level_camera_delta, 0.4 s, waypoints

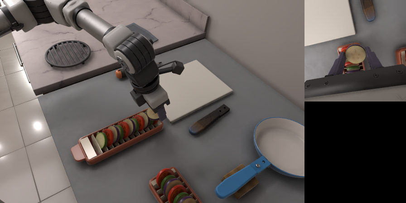R 28 494 421, 24 96 15, 53 0 -85, 51. Base. Camera 593, 2 74 67, 100 -3 0

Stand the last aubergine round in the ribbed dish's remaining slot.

R390503378521500466498 B500500500
